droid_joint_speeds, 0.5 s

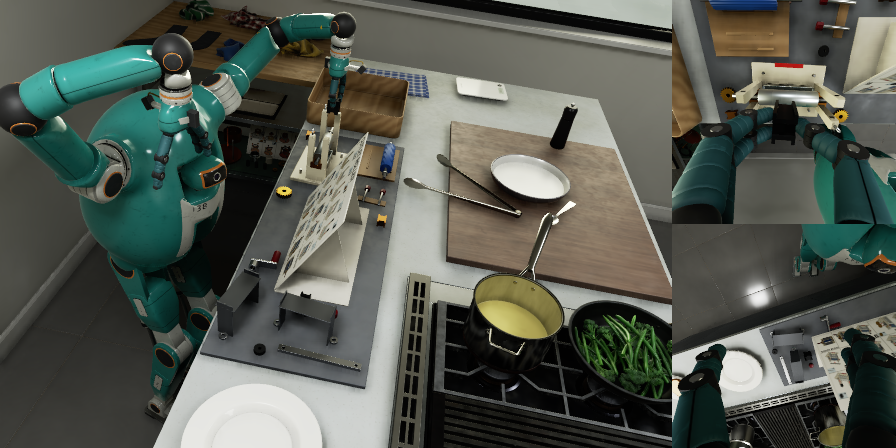R joints 4 143 42 93 -31 108 128, 277 -265 405, 0 0 -100, 0 100 0, 126, tips 0 -75 146, 12 74 147, -12 74 147. L joints 117 112 -82 109 -65 110 -52, 299 451 262, -1 0 -100, 22 -98 0, 20, tips 0 19 145, 12 -17 146, -12 -18 146. Torso joints 484. Base. Camera 929 -1062 1078, -28 73 -62, 90 43 10

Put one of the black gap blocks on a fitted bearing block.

[-0.01, 0.00, 0.00, 0.00, 0.00, 0.00, 0.00, 0.00, 0.000, 0.000, 0.000, 0.000, 0.000, 0.000, 0.000, 0.000, 0.000, 0.17, 0.23, -0.24, -0.13, -0.18, 0.08, -0.39, 0.96, 0.000, 0.000, 0.000, 0.000, 0.000, 0.000, 0.000, 0.000, 0.000, 0.001, 0.000, 0.000, 0.000]
